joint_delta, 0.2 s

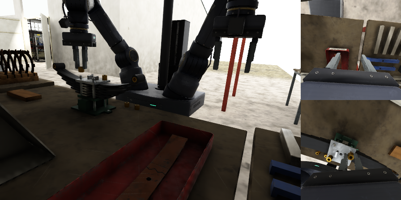R joints 8 28 40 93 -36 78 -166, 447 -119 178, 0 0 -100, 46 -89 0, 18. L joints 31 7 13 88 -21 79 -14, 392 414 222, 0 0 -100, -1 100 0, 66. Torso joints 443. Base. Camera 914 484 258, -82 -49 -28, -53 85 5

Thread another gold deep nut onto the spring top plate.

R508506499510492484482494 B500500500
